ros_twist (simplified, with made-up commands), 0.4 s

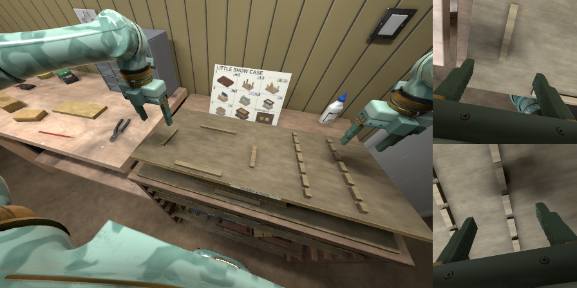R 522 -302 207, -1 -1 -100, 1 -100 1, 80. L 425 308 227, 0 -1 -100, 1 -100 1, 80. Base. Head 17 50. Camera 142 23 524, 61 19 -77, 29 -96 0

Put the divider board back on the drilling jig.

finished: true
